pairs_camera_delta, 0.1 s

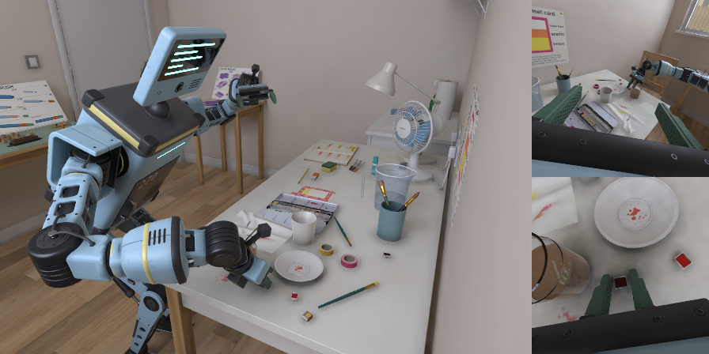R -11 253 829, 36 57 74, 79 23 -57, 27. L -28 -272 1227, 21 55 -81, -98 14 -16, 110. Base. Camera 573, -1 -92 -39

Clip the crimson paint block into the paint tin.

R: position x=+0 y=-5 z=-2 rotation rx=+0.0 ry=+0.0 rz=+0.1 | L: position x=+0 y=+0 z=+0
